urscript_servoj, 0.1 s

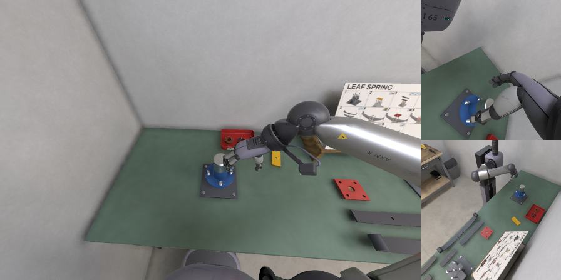R joints 139 64 61 126 137 61 140, 342 -73 288, 1 0 -100, -2 100 0, 74, tips 12 -4 105, 20 82 105, 5 83 105, -9 33 55. Torso joints 834. Base. Head 4 49. Camera 127 3 645, 66 5 -75, 7 -100 0
servoj([2.4217, 1.1174, 1.0610, 2.2060, 2.3964, 1.0643, 2.4484])
rq_move(22)
set_thumb([0.012, -0.004, 0.105])
set_index([0.020, 0.082, 0.105])
set_middle([0.005, 0.083, 0.105])
set_ring([-0.009, 0.033, 0.055])
set_torso([0.834])
set_base([0.000, 0.000, 0.0000])
set_head([0.0750, 0.8487])

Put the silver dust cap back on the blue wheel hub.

servoj([2.4607, 1.1610, 1.0688, 2.2324, 2.4131, 1.1121, 2.4668])
set_thumb([0.012, -0.004, 0.104])
set_index([0.020, 0.083, 0.105])
set_middle([0.005, 0.082, 0.105])
set_ring([-0.009, 0.034, 0.055])
